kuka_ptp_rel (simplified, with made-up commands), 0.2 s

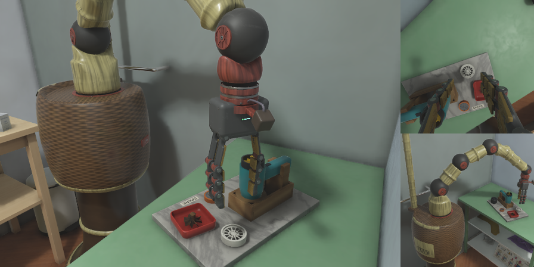R joints 38 43 16 69 0 52 -164, 597 -445 132, -1 1 -100, -81 -59 0, 65. Torso joints 261. Camera 652 -919 432, -23 90 -36, 97 24 -2

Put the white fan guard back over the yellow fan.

PTP_REL {A1 0.26, A2 2.68, A3 1.08, A4 -1.02, A5 0.13, A6 -2.87, A7 -0.30}
GRIP(66.3)
